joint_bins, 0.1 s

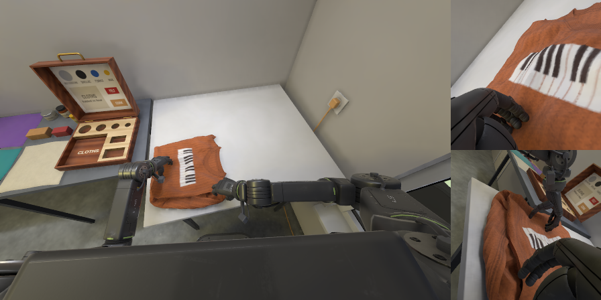R joints 39 42 -89 129 -164 51 -144, 301 -2 840, 5 9 -100, 49 87 10, 35, tips 13 16 104, 20 63 105, 5 63 106, -8 33 55, -18 32 50. L joints -7 16 2 109 -155 66 167, 448 252 794, 1 0 -100, -97 26 -1, 61, tips 12 -2 104, 18 -76 105, 3 -76 105, -11 -76 102, -24 -78 91. Torso joints 772. Base. Head -3 56. Camera 121 -4 1430, 56 -3 -83, -5 -100 0

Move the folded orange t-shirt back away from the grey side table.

129 127 126 124 130 125 126 110 128 128 128 128 128 128 128 128 128 128 128 128 128 128 128 128 128 128 128 128 128 128 183 128 127 129 128 128 128 128 128 128 128 128 128 128 128 128 128 128 128 128 128 128
